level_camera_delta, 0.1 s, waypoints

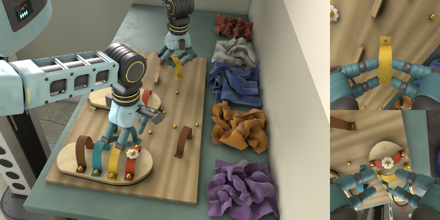R -68 547 468, 0 100 -1, -46 -1 -89, 30, tips 19 -23 109, 19 23 109, -19 24 109, -19 -23 109. L 62 594 858, 1 100 0, 95 -1 32, 16, tips 18 16 108, 19 -16 109, -19 -16 108, -19 16 109. Base. Camera 663, 3 69 72, 100 -4 0

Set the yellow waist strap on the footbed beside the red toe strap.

R500500500500500500501t500500500i500500500m500500500r500500500 L442468438500523501485t500497498i500505497m500505497r500494496 B500500500
